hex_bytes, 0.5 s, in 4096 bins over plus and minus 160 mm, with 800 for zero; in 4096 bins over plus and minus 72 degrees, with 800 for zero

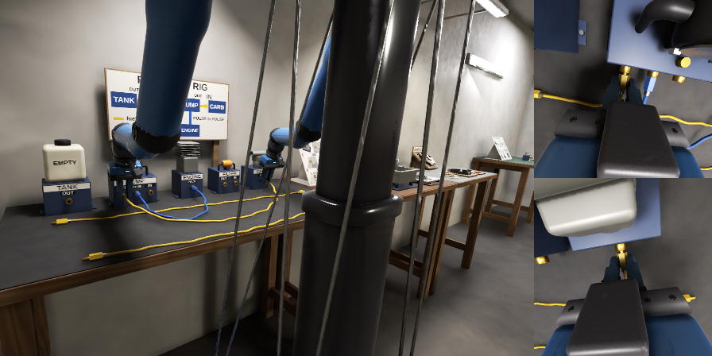R 11 291 1326, -20 95 25, 79 1 61, 17. L -477 292 956, -18 95 25, 79 0 61, 17. Base. Camera 1206, 1 21 98, 100 -6 0

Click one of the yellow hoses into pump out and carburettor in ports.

81B7FE80C800800800FFF8178067FD800800800FFF7FF800800
